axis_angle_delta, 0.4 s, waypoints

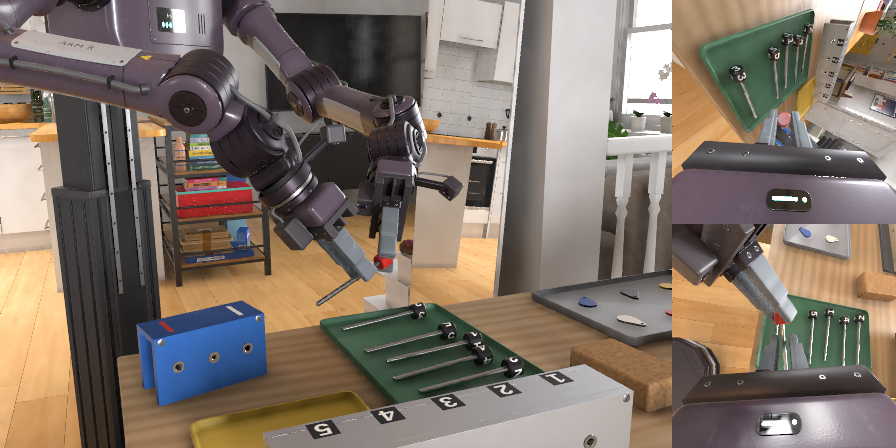R 595 -228 84, 44 44 -78, 85 -49 21, 14. L 613 -189 94, 28 -76 -58, 35 -48 80, 18. Camera 935 -895 303, -48 85 -21, 88 48 -2

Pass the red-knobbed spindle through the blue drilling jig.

right position: -0.2 -0.2 0.4; rotation: -0.46 -0.78 -0.42 0.2; gripper: 2.6
left position: 0.0 0.0 0.0; rotation: 0.93 -0.34 -0.15 0.5; gripper: 0.0
